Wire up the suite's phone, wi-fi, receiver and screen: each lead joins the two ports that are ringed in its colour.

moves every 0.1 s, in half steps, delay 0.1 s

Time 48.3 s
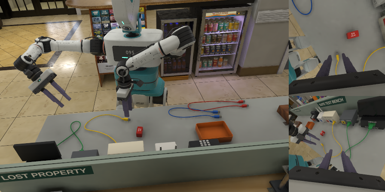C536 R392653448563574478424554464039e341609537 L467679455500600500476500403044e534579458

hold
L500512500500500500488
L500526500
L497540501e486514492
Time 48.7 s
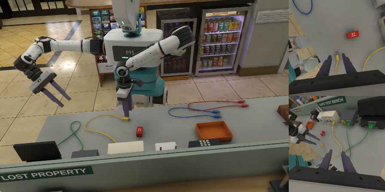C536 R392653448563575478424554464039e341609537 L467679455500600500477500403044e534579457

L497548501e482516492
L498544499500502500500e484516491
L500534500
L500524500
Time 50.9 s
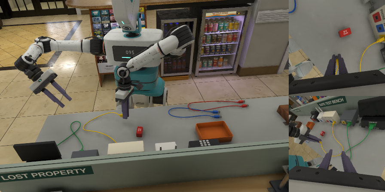C536 R393653447563574478424554464039e341608537 L463680448491599486466483407011e533578458

R571504469 L459472426451544537500
R585504463e516474452 L458474428454544540500
R592506460 L460476433460546542500e588564474
R595504458 L462476437464546544500e608602465
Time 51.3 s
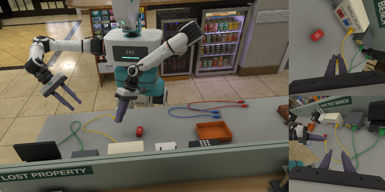C536 R409654440563575478424554464039e343605528 L454674433457582462450444434011e543576460

R600506458 L466476435465542545500
R593510461 L474482448473532535500
R583518464 L486490464482522524500
R564524472 L490494481490512513500
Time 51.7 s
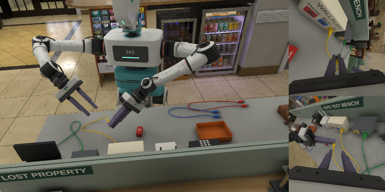C536 R430656432563575479424554464039e350600513 L447670421427558463455419463011e562596455

R548526481 L498498492
R529522489
R517516494
R506510497
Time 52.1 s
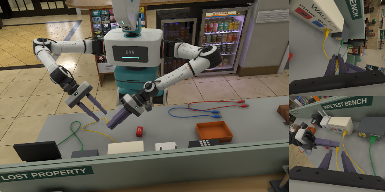C536 R439661428563575478424554464039e355600505 L447669419424554464457416467011e565601454

hold
hold
hold
R506508497502500501500
R515520495503498502500
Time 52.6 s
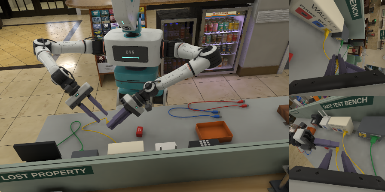C536 R440662428563575478424554464039e356601504 L447669419424554464457416467011e565601454

R523528492502498504500
R523530492
R520526493
R515518495
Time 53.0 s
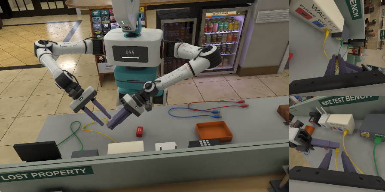C536 R444668426562576480423553464039e360602498 L447669419424554464457416467011e565601454

R506508497
hold
hold
R500500500502500501461
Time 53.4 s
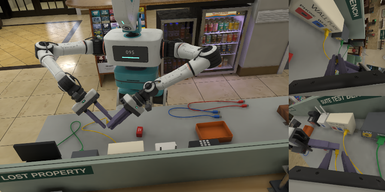C536 R446669425562576480423553464039e360602498 L447669419424554464457416467011e565601454

hold
R500500500500500500500
hold
hold
